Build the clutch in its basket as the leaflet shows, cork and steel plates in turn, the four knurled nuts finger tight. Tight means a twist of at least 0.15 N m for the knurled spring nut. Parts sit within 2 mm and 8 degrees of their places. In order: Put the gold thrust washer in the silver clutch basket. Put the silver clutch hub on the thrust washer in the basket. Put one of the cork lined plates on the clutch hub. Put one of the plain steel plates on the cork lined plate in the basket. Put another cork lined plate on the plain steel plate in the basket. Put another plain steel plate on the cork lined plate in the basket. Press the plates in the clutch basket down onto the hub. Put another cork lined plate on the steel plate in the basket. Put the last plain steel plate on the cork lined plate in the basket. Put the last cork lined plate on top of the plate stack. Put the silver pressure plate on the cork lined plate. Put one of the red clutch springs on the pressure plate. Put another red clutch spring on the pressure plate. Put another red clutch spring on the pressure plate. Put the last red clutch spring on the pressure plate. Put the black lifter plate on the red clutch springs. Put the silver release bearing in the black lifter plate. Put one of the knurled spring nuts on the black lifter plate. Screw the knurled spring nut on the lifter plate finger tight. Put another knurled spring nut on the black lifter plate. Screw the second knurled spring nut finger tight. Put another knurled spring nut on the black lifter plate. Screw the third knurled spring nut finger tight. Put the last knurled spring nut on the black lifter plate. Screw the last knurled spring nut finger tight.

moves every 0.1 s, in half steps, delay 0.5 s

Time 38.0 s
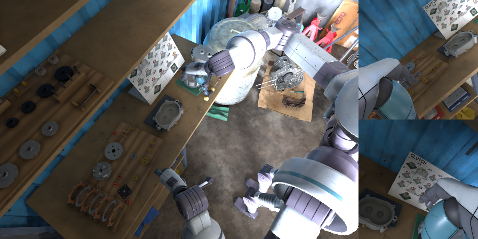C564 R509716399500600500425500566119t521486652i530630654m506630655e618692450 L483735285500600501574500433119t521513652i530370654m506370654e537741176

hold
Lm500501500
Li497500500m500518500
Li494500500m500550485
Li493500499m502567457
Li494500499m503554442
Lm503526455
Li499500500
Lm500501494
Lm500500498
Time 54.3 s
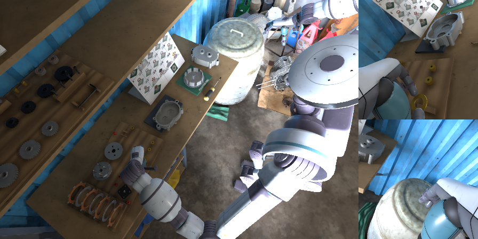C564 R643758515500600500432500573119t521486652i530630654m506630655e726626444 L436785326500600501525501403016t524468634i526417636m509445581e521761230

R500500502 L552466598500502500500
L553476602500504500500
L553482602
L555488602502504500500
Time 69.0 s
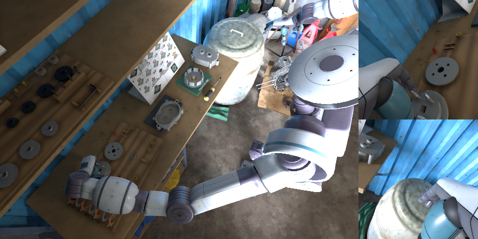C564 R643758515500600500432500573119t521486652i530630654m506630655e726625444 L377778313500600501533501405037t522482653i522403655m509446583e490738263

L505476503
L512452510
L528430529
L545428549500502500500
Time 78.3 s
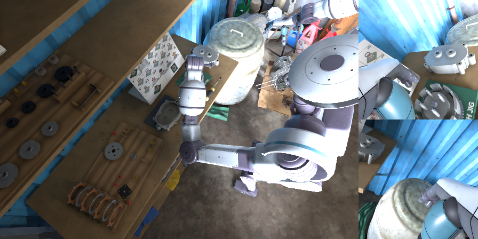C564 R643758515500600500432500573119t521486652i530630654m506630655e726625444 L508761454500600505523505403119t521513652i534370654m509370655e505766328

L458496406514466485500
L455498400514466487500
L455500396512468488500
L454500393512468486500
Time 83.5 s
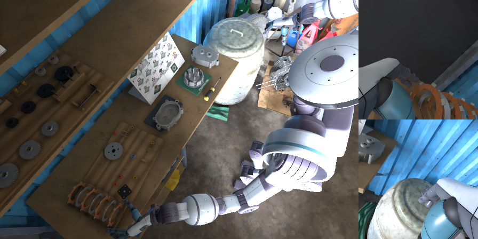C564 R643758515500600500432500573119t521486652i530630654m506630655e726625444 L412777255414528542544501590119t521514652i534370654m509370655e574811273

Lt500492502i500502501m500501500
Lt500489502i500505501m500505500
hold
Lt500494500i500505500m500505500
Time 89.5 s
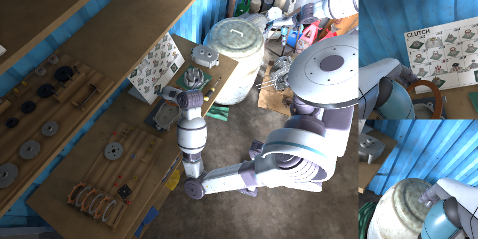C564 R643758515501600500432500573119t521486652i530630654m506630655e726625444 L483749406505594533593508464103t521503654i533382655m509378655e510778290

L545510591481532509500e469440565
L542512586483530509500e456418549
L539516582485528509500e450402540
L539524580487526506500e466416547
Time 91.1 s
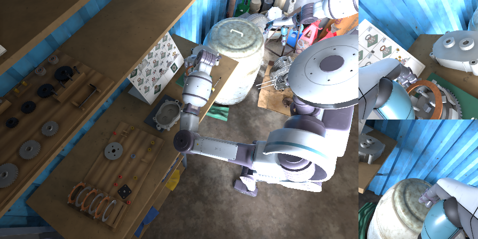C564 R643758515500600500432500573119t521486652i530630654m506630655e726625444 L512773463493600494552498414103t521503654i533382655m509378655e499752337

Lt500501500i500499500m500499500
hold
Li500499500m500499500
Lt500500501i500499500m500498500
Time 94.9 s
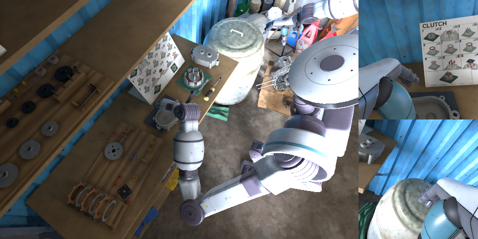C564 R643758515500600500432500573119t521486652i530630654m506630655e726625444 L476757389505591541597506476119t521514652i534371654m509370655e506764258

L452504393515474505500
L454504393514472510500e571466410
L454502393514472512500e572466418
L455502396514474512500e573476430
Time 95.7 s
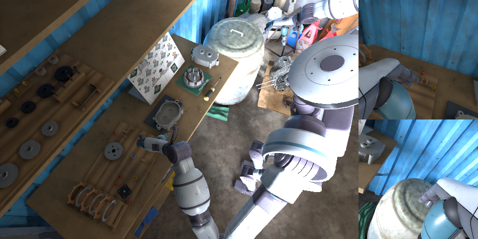C564 R643758515500600500432500573119t521486652i530630654m506630655e726625444 L455757345489578561599502514119t521514652i534371654m509370655e531754215

L452504395516472511500e570556504
L452506395516470511500e566564516
L452510395516468511500e560570528
L453514399517466513500e554576539
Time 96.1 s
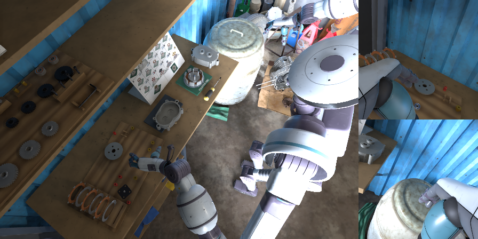C564 R643758515500600500432500573119t521486652i530630654m506630655e726625444 L446757326474571565595506531119t521514652i534371654m509370655e546752203

L456518402519466513500e546580551
L459520410519466513500e538584562
L460520416519464513500e530586574
L461526422519466513500e520580578
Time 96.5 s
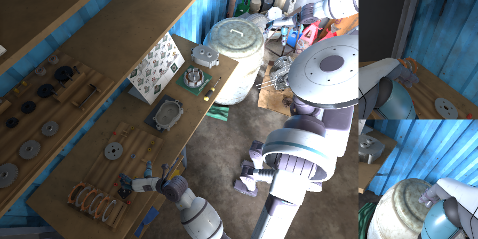C564 R643758515500600500432500573119t521486652i530630654m506630655e726625444 L434757302454560566585509551119t521514652i534371654m509370655e561761202

L462530426516470511500e514572577
L462544426514474510500e511562571
L462556426512476510500e508554568
L472562446512480508500e509552572
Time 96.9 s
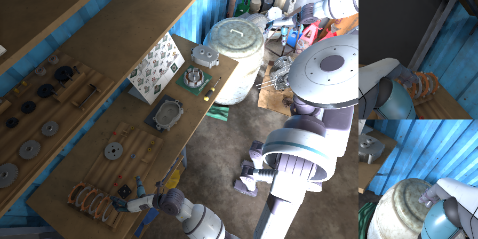C564 R643758515500600500432500573119t521486652i530630654m506630655e726625444 L424759281435547560571508570119t521514652i534371654m509370655e570775210

L485560474509484506500e509552574
L493538495505488503500e506538556
L498516502502494502500
hold
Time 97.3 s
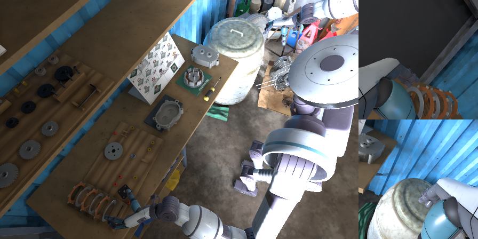C564 R643758515500600500432500573119t521486652i530630654m506630655e726625444 L415764264421535550554503584119t521514652i534371654m509370655e574789223

hold
L483510509
L466518516
L457522520
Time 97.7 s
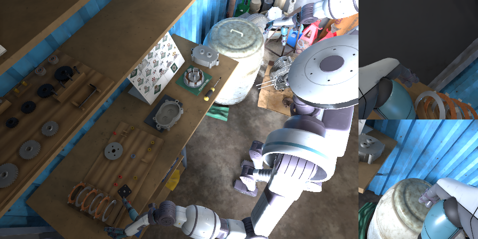C564 R643758515500600500432500573119t521486652i530630654m506630655e726625444 L411775255414529543545500589119t521514652i534371654m509370655e576797235

L459520520
L465516519e467502522
L470512516e473500517
L481506508e481500509
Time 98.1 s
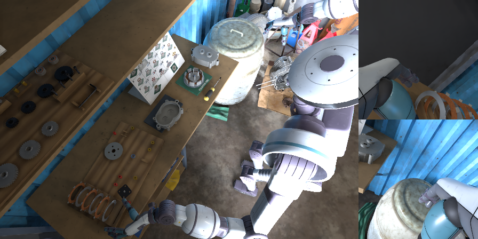C564 R643758515500600500432500573119t521486652i530630654m506630655e726625444 L410776256414528542544500590119t521514652i534371654m509370655e575798237

hold
hold
hold
Lt500498501i500502501m500502500
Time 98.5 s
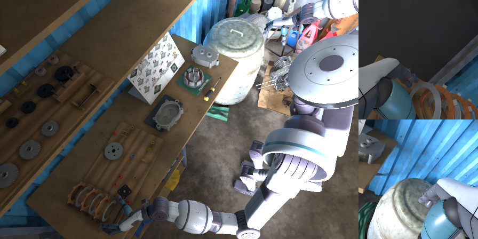C564 R643758515500600500432500573119t521486652i530630654m506630655e726625444 L402780260414528542544500590119t521514652i534371654m509370655e568799243

Lt500495501i500505501m500505500
hold
Lt500494501i500504500m500505500
Lt500495501i500504500m500505500
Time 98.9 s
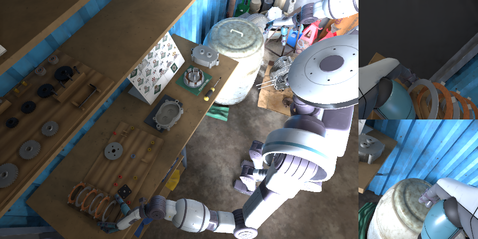C564 R643758515500600500432500573119t521486652i530630654m506630655e726625444 L399780261414528542544500590119t521514652i534371654m509370655e566799244

Li500504500m500505500
Lt500502500i500501500m500505500
Li500498500m500505500
Lm500505500
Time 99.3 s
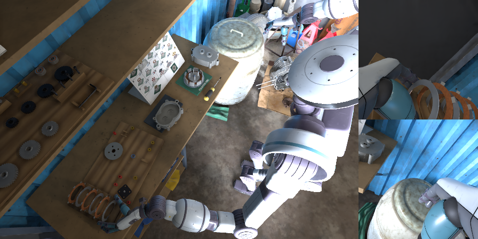C564 R643758515500600500432500573119t521486652i530630654m506630655e726625444 L399780261414528542544500590117t521511652i533375655m509373655e566799244

Li500499500m500505500
Lm500505500
Li500499500m500505500
Li500499500m500505500
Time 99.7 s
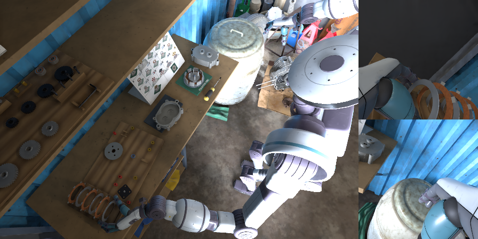C564 R643758515500600500432500573119t521486652i530630654m506630655e726625444 L399780261414528542544500590108t521507653i533379655m509379654e566799244

Lt500496501i500501500m500501500
Lt500492502i500504501m500502500
Lt500488503i500505501m500503500
Li500504501m500505500
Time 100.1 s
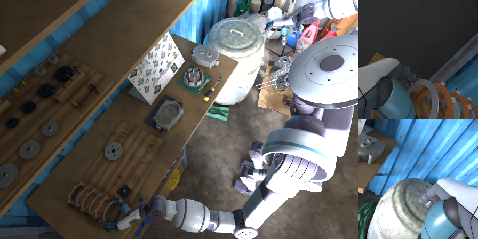C564 R643758515500600500432500573119t521486652i530630654m506630655e726625444 L399781261414528542544500590108t522510653i534377655m509385654e566799244

L500494500
L500486500m500506499
L500472500
L500464500
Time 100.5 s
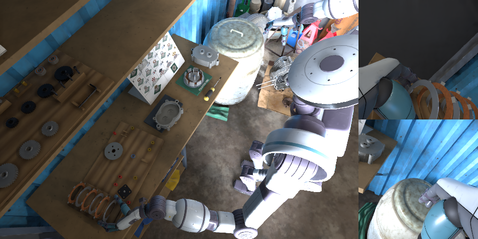C564 R643758515500600500432500573119t521486652i530630654m506630655e726625444 L399781261414528542544500590105t522508653i533378655m509387655e566799244

L502458500e487488486
L502460500e489488484
L502474500t500493501i500502500m500502500
L500492500i500502500
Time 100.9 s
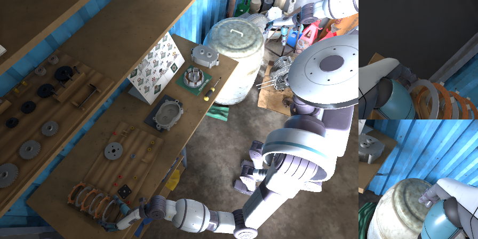C564 R643758515500600500432500573119t521486652i530630654m506630655e726625444 L399780261414528542544500590103t521506654i534380656m509387655e566799243

Lt500511498i500496499m500501501
Lt500509498i500499499m500505501
Lt500505498i500500499
Lt500500499m500505500
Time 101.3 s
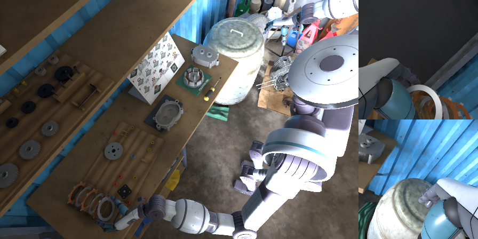C564 R643758515500600500432500573119t521486652i530630654m506630655e726625444 L399772261414528542544500590092t522499656i533381656m509392654e563797241

Lt500498499i500503499m500505499
Lt500497500i500504500m500505500
Lt500496500i500505500m500505500
Lt500496500i500506500m500505500
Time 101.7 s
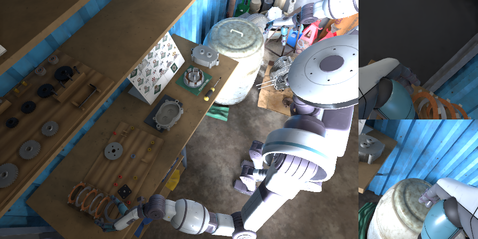C564 R643758515500600500432500573119t521486652i530630654m506630655e726625444 L399771261414528542544500590097t521504654i533380655m509393655e563797240

Lt500496500m500505500
Lt500497500i500505500m500505500
Lt500496500i500506500m500505500
Lt500496500i500506500m500505500
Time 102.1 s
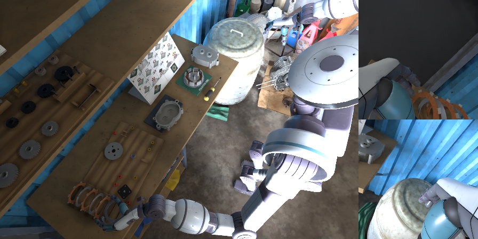C564 R643758515500600500432500573119t521486652i530630654m506630655e726625444 L399771261414528542544500590090t521503653i533384654m509400654e563797240

Lt500496500i500505500m500505500
Lt500496500i500505500m500505500
Lt500496500i500505500m500505500
Lt500496500i500505500m500505500
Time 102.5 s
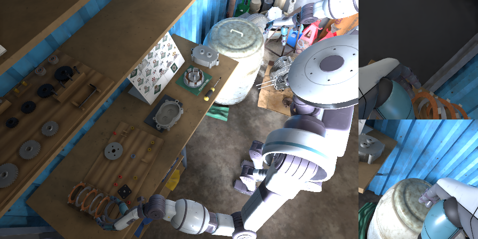C564 R643758515500600500432500573119t521486652i530630654m506630655e726625444 L399771261414528542544500590079t522498654i533391654m509406654e563797240

Lt500495500i500505500m500505500
Lt500495500i500505500m500505500
Lt500495500i500505500m500505500
Lt500494500i500505500m500505500
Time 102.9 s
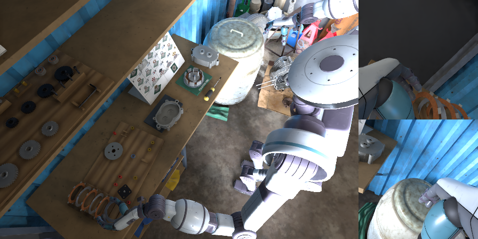C564 R643758515500600500432500573119t521486652i530630654m506630655e726625444 L399771261414528542544500590068t522493654i533397654m509412654e563797240

Lt500494500i500505500m500505500
Lt500494500i500505500m500505500
Lt500493500i500504500m500505500
Lt500493500i500505500m500505500
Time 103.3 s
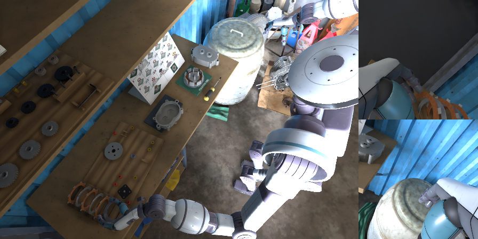C564 R643758515500600500432500573119t521486652i530630654m506630655e726625444 L399771261414528542544500590056t522488654i533404654m509419654e563797240

Lt500493500i500504500m500505500
Lt500493500i500504500m500505500
Lt500493500i500505500m500505500
Lt500493500m500505500
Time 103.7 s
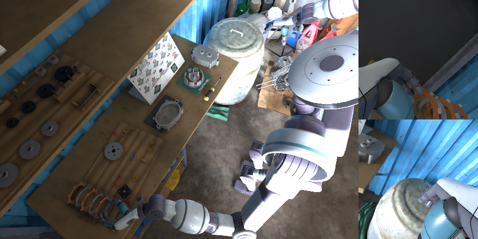C564 R643758515500600500432500573119t521486652i530630654m506630655e726625444 L399771261414528542544500590043t522481654i533410654m509425655e563797240

Lt500493500i500505500
L500500500500500498500t500498500i500499500m500483500
L500498500497500492500t499503500i500495500m500479500
L500496500494500487500t499508499i500491500m500483499
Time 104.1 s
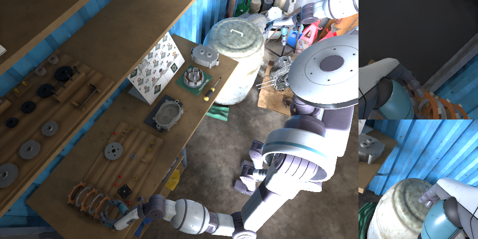C564 R643758515500600500432500573119t521486652i530630654m506630655e726625444 L399771261414528542544500590030t522473654i533415654m509431655e563797240

L502496502491500481500t500510500i500489500m500485500
L504498501487500476500t500511500i500489500m500487500
L502496500487500472500t500512500i500489500m500486500e465454454
L502494502486500468500t500512500i500489500m500488500
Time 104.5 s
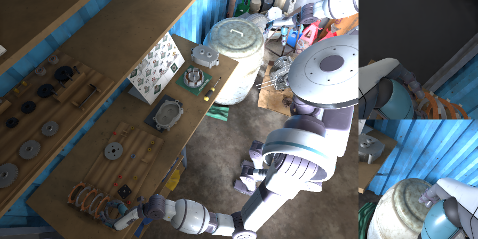C564 R643758515500600500432500573119t521486652i530630654m506630655e726625444 L399771261414528542544500590018t522466654i533420655m509435655e563796240

L502494502484500468500t500512500i500489500m500488500
L503496504484502468500t500512500i500489500m500489500
L500496502486502468500t500511500i500489500m500489500
L502496502486502468500t500511500i500489500m500489500
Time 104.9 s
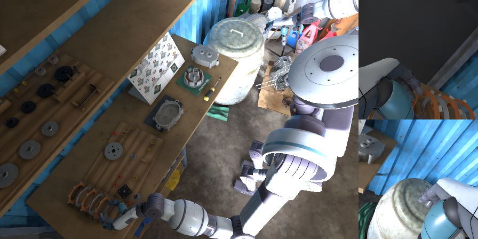C564 R643758515500600500432500573119t521486652i530630654m506630655e726625444 L400771261417539540544500590043t521474653i533409655m509411654e559792235

L502496502484500468500t500511500i500489500m500489500e448452483
L501498504484500468500
L500498502486500468500
L501498504486500468500
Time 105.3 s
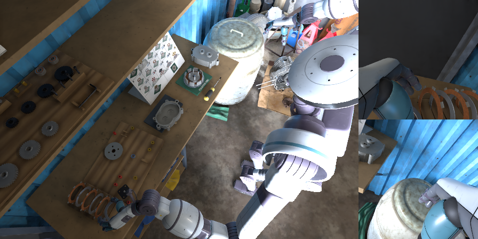C564 R643758515500600500432500573119t521486652i530630654m506630655e726625444 L401771261427559535543500590073t521489654i533396655m509395655e550783228

L500496502484500468500
L501498504484502468500
L500498502486502470500e449458509
L501498504486500470500
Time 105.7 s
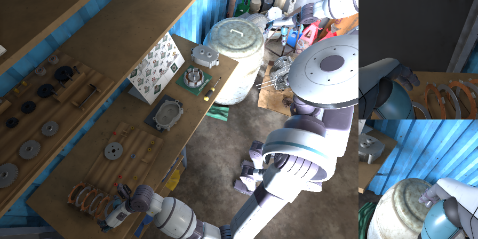C564 R643758515500600500432500573119t521486652i530630654m506630655e726625444 L402771261442577527544501590101t521503654i533381655m509381655e540774225

L500498502486500470500
L501500504486500468500
L498500502486500470500
L498498502487500476500
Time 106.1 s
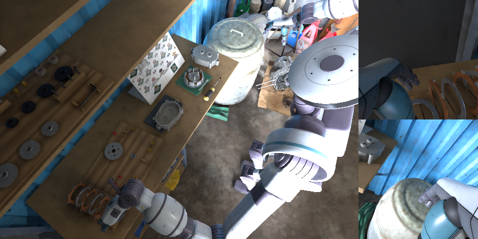C564 R643758515500600500432500573119t521486652i530630654m506630655e726625444 L403771261463591517544501590105t521505653i533380655m509379655e530766226

L500500502491500481500
L500500502494500487500
hold
hold
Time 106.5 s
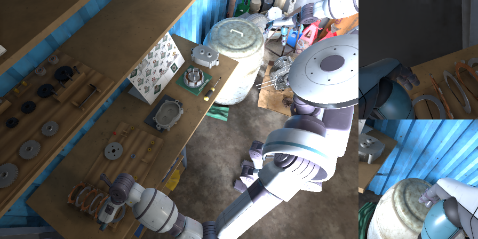C564 R643758515500600500432500573119t521486652i530630654m506630655e726625444 L404772261484598508544500590105t521505653i533380655m509379655e520759230

hold
L500516500
L502530500
L502542500
